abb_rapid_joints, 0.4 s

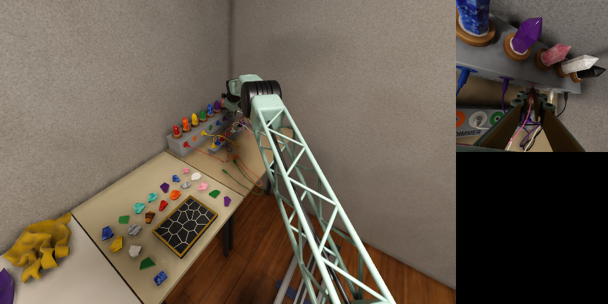R joints -7 73 38 -10 35 -43, 1307 122 105, 57 -3 -82, 68 -54 49, 11. Torso joints 155. Base. Head -2 40. Camera 65 207 774, 77 -3 -64, -4 -100 0
MoveAbsJ [-6.9,73.3,37.5,-9.8,34.9,-43.4], vmax, fine, tool0;
g_MoveTo 10.6;
Set_torso [155.0];
Set_base [0.0,0.0,0.0];
Set_head [-2.1,39.9];

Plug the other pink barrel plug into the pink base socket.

MoveAbsJ [-7.4,75.2,33.3,-9.8,37.0,-43.3], vmax, fine, tool0;
g_MoveTo 0.0;
Set_base [-0.1,0.0,0.0];
